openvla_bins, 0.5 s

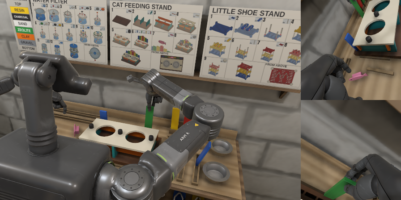R -1 38 1080, -12 87 47, 29 -42 86, 5, tips 14 36 125, 24 55 126, 6 57 125, -9 41 56, -22 41 51. L -454 65 1042, -3 88 47, -88 21 -44, 41, tips 15 -8 124, 14 -85 125, 6 -43 74, -10 -40 66, -21 -39 60. Base. Camera 1510, 3 -88 -47

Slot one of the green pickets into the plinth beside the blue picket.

39 113 154 105 120 145 0 128 128 128 128 128 128 128 128 128 128 128 128 128 128 128 128 128 128 128 128 128 110 128 128 128 128 128 128 128 128 128 128 128 128 128 128 128 128 128 128
